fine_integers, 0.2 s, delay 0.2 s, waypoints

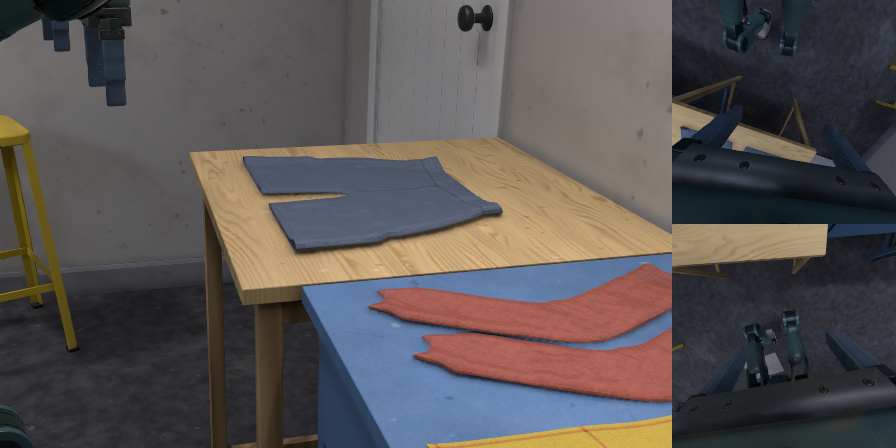R 330 -121 1023, 0 0 -100, 0 -100 0, 110. L 312 163 1043, 0 0 -100, 0 100 0, 110. Base. Camera 162 -1131 1212, 40 85 -34, 91 -41 2
33040,-12089,102297,-31387,24,0,11000,31221,16297,104297,-31,31398,-21,11000,0,0,0

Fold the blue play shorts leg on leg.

33106,-12071,102273,-31394,25,25,11000,31284,16313,104263,-30,31413,-30,11000,9221,5459,-818
